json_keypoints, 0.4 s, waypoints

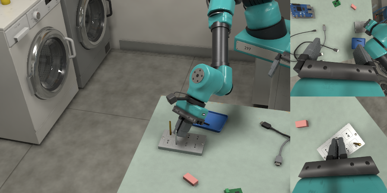R 902 2 52, 64 -8 -76, -12 -99 0, 5. L 679 238 216, 69 -9 -72, 7 -98 19, 94. Camera 1686 602 947, -58 -55 -60, -64 76 -8
{"right": {"points": [825.0, 11.4, 143.4, 903.3, 14.3, 51.6, 900.2, -10.5, 51.6]}, "left": {"points": [596.3, 248.9, 302.9, 682.8, 181.9, 227.5, 674.6, 293.5, 205.3]}}

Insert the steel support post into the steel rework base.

{"right": {"points": [824.3, 11.5, 142.0, 904.0, 21.9, 50.8, 899.2, -17.7, 50.7]}, "left": {"points": [596.4, 248.9, 302.9, 682.9, 182.0, 227.5, 674.7, 293.5, 205.3]}}
